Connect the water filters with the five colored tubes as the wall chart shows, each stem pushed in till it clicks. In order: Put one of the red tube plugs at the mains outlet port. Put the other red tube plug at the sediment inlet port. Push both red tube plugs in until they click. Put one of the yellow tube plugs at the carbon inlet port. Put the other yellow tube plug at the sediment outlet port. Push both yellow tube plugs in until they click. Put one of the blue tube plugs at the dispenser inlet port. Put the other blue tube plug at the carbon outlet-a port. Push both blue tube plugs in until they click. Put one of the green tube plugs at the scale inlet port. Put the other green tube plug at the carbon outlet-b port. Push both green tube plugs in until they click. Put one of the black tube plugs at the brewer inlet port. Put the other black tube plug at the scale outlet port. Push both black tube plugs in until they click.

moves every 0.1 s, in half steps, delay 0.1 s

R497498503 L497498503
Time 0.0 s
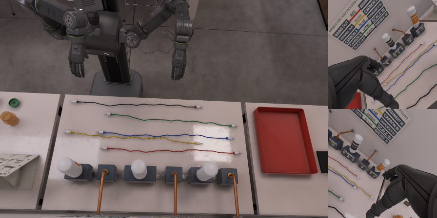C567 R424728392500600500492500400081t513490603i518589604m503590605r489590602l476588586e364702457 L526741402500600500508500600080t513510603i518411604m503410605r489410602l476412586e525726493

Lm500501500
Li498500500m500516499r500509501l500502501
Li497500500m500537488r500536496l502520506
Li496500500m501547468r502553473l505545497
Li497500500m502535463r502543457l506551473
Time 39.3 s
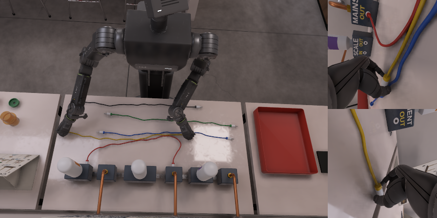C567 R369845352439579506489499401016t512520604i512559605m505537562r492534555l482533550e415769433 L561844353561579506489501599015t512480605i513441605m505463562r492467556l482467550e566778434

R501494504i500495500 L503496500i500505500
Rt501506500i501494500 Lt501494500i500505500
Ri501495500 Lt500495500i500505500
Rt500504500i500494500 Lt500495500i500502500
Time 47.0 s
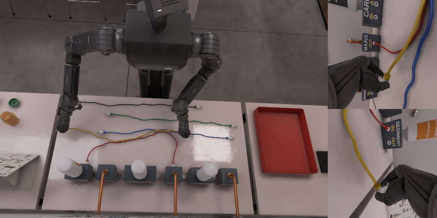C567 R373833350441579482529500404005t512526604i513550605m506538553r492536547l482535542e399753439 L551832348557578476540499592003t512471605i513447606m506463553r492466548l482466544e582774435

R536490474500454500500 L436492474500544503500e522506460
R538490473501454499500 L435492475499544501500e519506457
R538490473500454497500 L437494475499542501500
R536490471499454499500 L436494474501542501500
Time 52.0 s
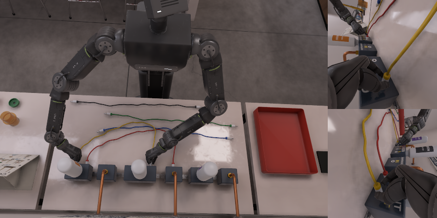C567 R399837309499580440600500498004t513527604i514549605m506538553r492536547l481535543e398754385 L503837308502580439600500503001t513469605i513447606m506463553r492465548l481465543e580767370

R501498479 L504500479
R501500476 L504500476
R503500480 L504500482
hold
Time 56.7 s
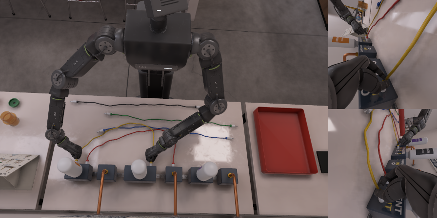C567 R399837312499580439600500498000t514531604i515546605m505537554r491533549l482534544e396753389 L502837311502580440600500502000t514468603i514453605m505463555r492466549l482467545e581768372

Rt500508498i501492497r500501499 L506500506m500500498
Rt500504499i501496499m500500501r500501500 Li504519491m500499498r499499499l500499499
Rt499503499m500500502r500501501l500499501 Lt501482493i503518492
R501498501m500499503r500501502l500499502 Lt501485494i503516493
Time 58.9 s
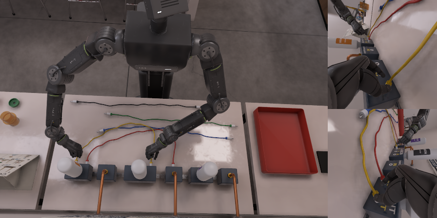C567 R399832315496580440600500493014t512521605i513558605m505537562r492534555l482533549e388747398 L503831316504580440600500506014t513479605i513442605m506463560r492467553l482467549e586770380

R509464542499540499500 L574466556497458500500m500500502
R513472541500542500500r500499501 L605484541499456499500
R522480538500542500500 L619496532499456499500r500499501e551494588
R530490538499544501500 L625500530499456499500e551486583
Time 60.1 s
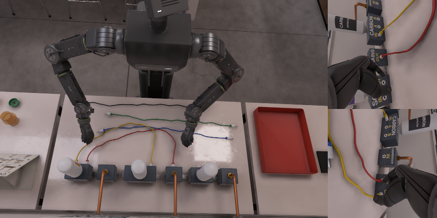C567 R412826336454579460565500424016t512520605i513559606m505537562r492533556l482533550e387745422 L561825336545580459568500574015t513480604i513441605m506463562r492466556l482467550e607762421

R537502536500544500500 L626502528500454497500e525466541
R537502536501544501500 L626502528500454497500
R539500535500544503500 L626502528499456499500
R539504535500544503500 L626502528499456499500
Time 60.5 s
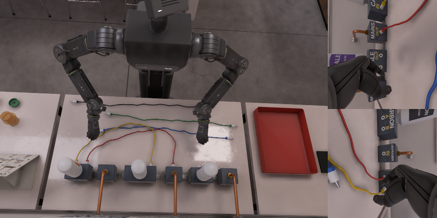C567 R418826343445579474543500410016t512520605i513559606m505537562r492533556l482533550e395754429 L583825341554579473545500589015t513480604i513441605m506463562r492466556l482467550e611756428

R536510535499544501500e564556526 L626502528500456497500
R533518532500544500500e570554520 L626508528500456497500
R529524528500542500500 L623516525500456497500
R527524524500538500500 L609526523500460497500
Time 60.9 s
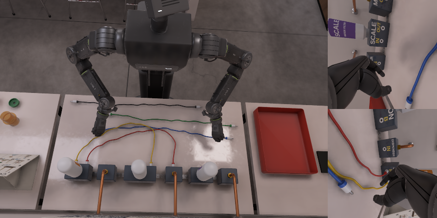C567 R424828349440579490517500401016t512520605i513559606m505537562r492533556l482533550e407764433 L606826346560579487521500598015t513480604i513441605m506463562r492466556l482467550e614752432

R521520518499530501500 L582530519501466499500
R514514511499520501500 L552526512500478500500
R504508507501510501500 L524514507500488500500
hold
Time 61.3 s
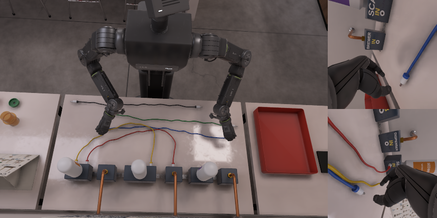C567 R427831352438579500499500400016t512520605i513559606m505537562r492533556l482533550e415769434 L620831349561579498503500600015t513480604i513441605m506463562r492466556l482467550e612754433

R499500501
hold
hold
L501500501
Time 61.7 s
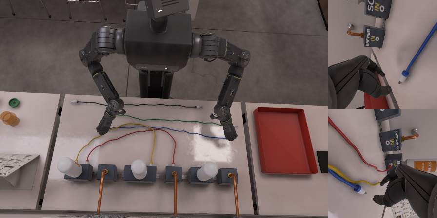C567 R427832353438579501499501400016t512520605i513559606m505537562r492533556l482533550e416769434 L620831349561579499502500600015t513480604i513441605m506463562r492466556l482467550e612754433

hold
R497500500 L500500500
hold
hold
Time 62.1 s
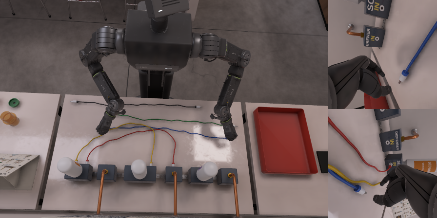C567 R427832353438579501499501400016t512520605i513559606m505537562r492533556l482533550e416769434 L620831349561579499502500600015t513480604i513441605m506463562r492466556l482467550e612754433

hold
R499506501499494499500 L497508500e501502496
R499510504499486499500 L496518501499502499500
R497518509500476500500 L493532502499504499500
R497522511500468500500 L493540502499506499500
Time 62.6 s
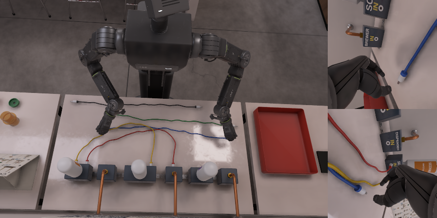C567 R427833353439579498504500400016t512520605i513559606m505537562r492533556l482533550e413767435 L620834349562579499502500600015t513480604i513441605m506463562r492466556l482467550e611755432

R497526514500464500500 L493542502
R499528513499462499500 L494538500
R497536511499468499500 L496532501
R497544509499476499500 L497524500
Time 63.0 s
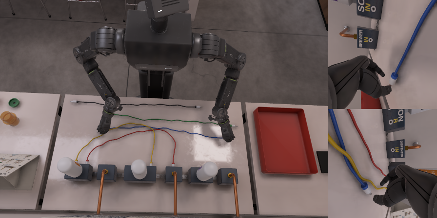C567 R427837354440579484525500403016t512520605i513559606m505537562r492533556l482533550e408763435 L619841349562578497505500600015t513480604i513441605m506463562r492466556l482467550e607760431

R499542504 L499518501
R500534503 L500514500
L499510501
R500508500
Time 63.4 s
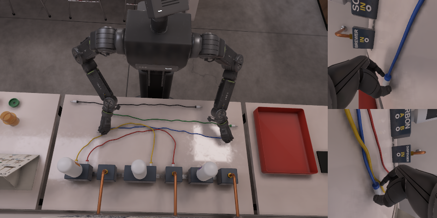C567 R427844355442579479533499406015t512520605i512559605m505537562r492533556l482533550e409764435 L619844349562579497505500600015t513480604i513441605m506463562r492466556l482467550e605762431

hold
hold
hold
R499504501t500506500i501495500 L500498497t500496501i500506500
R500502503 L500494497
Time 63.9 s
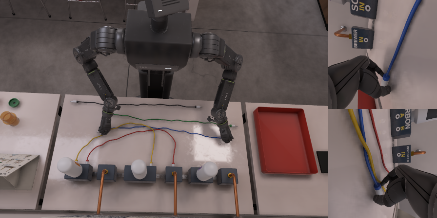C567 R427844355442579479533498405014t512521605i512559605m505537562r492533556l482533550e409764435 L618844350562579497505501600014t512479604i512441606m506463562r492466556l482467550e605762431

Rt500506500i501494500 Lt501495500i501506500
Rt500505500i501493500 L500496500t501494500i501506500
R500504503t500505500i501492500 Lt500494500i500506500
Rt500505500i501490499 Lt500495500i500506500
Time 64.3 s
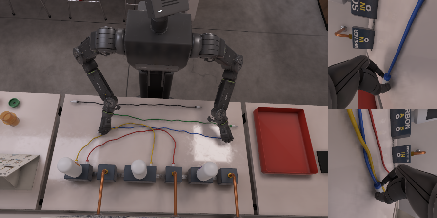C567 R427844355442579479533499405006t512528605i512556607m505537562r492533556l482533550e409764435 L619844349562579497505500600005t513474605i513448606m506463562r492466556l482467550e605761431

Rt500505500i501490499 Lt500496498i500505498
Rt501505499i502490498r500500499 Lt501491496i502510496m500500498r500500498l501500498
Rt501510497i502485496m500500498r500500498l500500498 Lt501490496m500500497
Rt502512496i503483495m500500497r500500497l501500498 Lt501489497i502510497r500500497
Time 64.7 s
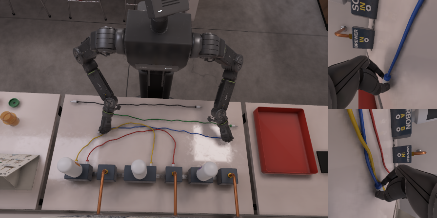C567 R427844355442579479533499405003t512529605i512554607m505537562r492533555l482533549e409764435 L619844349562579497505500600004t512473604i513450605m506463560r492466554l482467548e605761431

Lm500500497l501500498
Rm500500497r500500497l501500498 Lr500500498
Rt501512496
Lm500500497r500500498l500500498
Rm500500497r500500498l500500498
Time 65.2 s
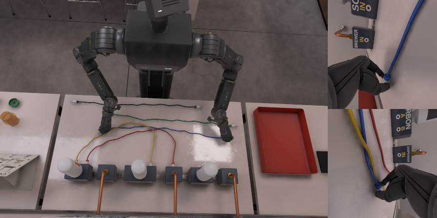C567 R427844355442579479533499406003t512530605i513553607m505537558r492533551l483533546e409764435 L619844349562579497505500600004t513473604i514449606m506463558r492466552l483467546e605761431

L499498499
L497498497m500500498r500500498l500499498
Rm500500498r500501498l500501498
L497500500
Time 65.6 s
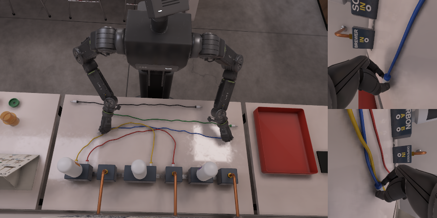C567 R427844355442579479533499406003t512530605i513553607m506537555r492533550l482533545e409764435 L619844349562579497505500600004t513473604i514449606m506463554r492466549l482467544e605761431

Lm500499498r500499499l500499499
Rm500501498r499501499l500501499
hold
R499500501t501510497i502486496m500500499 Lt502490497r499499499l500499500
Rt501502499i501494498m500498503r500500502l500500502
R499496501t500493499i500502498m500499507r500499505l501498506
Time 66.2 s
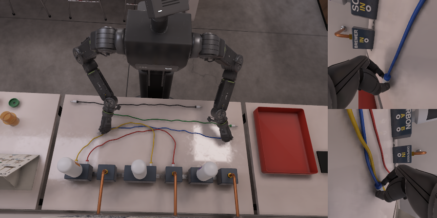C567 R427844355442579479533499406003t512530605i513553607m506538553r491535548l482535543e409764435 L618844349562579497505500600005t513473604i514449606m506462552r492465548l482465543e605762431

R499494501t501491500i500506499m500499508l500499505e491496494
R497490500t501491499i500507499l500499502
R499484499t500495500i500505500r500500502l500500501
R500470500i500501500m500500502l500500501
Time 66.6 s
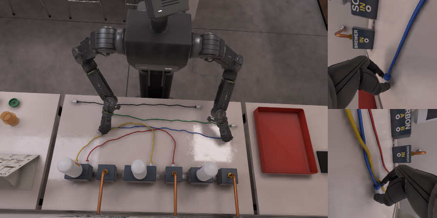C567 R427843355442579479533499405015t513520604i513558605m506536561r492534553l482533548e407763435 L618844349562579497505500600005t513473604i514449606m506462552r491465547l482465543e605762431

R500452500r500500502
R499444501t500501500r500500502l500500501
R499450499
R499466499
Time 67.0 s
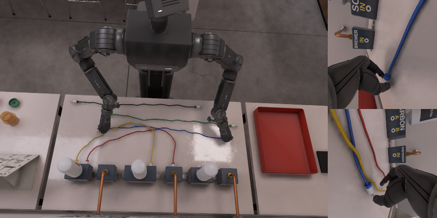C567 R427835355442579479533499405016t513519604i513559605m506536563r492534555l482533549e403760436 L618844349562579497505500600005t513473604i514449606m506462552r491465547l482465543e605762431

R499484499l500500501
hold
hold
hold
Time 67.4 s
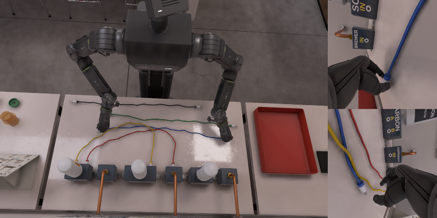C567 R427832355442579480533499405015t513520604i513559605m506536563r492534555l482533550e403759436 L618844349562579497505500600005t513473604i514449606m506462552r491465547l482465543e605762431

R500520500
R499538501501498501500
R499554501
R500556503l501499500
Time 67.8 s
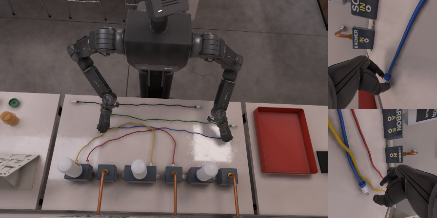C567 R427836355442579479533500406015t513520604i513559605m506536563r492534555l482533550e405761435 L618844349562579497505500600005t513473604i514449606m506462552r491465547l482465543e605762431

R500548503
R501534501
R500518500
hold
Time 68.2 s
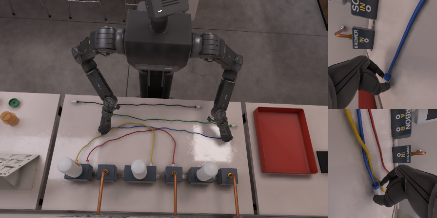C567 R427844355442579479533500406015t513520604i513559605m506536563r492534555l482532550e409764435 L618844349562579497505500600005t513473604i514449606m506462552r491465547l482465543e605761431

hold
hold
R497502503t500505500i501495500
R497500503
Rt500505500i501494500
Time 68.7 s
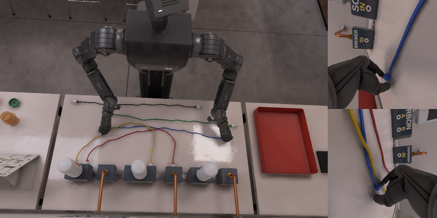C567 R427844355442579479533500406011t513523604i513557606m506536563r492534555l482532550e409764435 L618844349562579497505500600005t513473604i514449606m506462552r491465547l482465543e605762431

Rt500504500i501494500
Rt500504500i500495500
Rt500504500i500494500
Rt500503499i500496499m499500499
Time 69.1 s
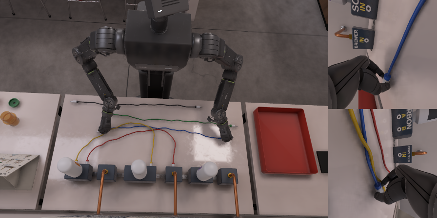C567 R427844355442579479533500406006t513526605i513552606m506536563r492534555l482532550e408764435 L618844349562579497505500600005t513473604i514449606m506462552r491465547l482465543e605762431

Rt500508498i501492497m500500498r500500498l500501498
Rt501509497i502491496m500500497l501500498
Rt501511497i502490497r500500497l501500498
Rm500500497l500500498
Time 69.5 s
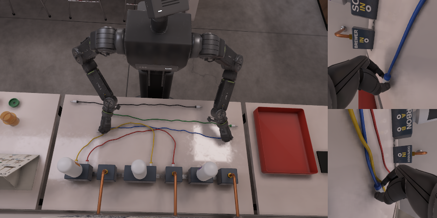C567 R427844355442579479533500406004t513526605i514550605m506536560r492534553l483533548e408764435 L618844349562579497505500600005t513473604i514449606m506462552r491465547l482465543e605762431

Rm500500497r500500498l500500498
Rr500500498l500500498
R499498501m500500497r500500498l500500498 L500496500500502500500
R499488501500498500500 L500476500500506500500
R499476501500492500500m500500497r500500498l500501498 L494452500500512500500
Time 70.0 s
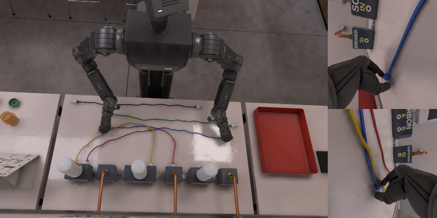C567 R427844356442579479533500406004t513527605i514550606m506536556r492533551l482533545e408764435 L618843349562579496505500600005t513473604i514449606m506462552r491465547l482465543e606761431

R499466501500484500500e462470496 L466442498500524500500
R499462501500476500500 L432446492500534500500
R500462500500470500500m500501499r500501499l500501499 L398462487500540500500e518482496
R503464494500466500500 L380478483500542500500
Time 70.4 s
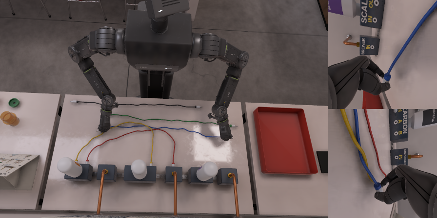C567 R427838355444579474543500410004t513527605i514550606m506536554r492533549l482534544e401758434 L611834348561579487520500598005t513473604i514449606m506462552r491465547l482465543e611755433

R508470486500466500500 L371488480500542500500
R512476479500466500500 L367494479500542500500
R517484472500466500500m500501499r500501499 L367494479500542500500
R519486466500464500500 L365494480501542501500
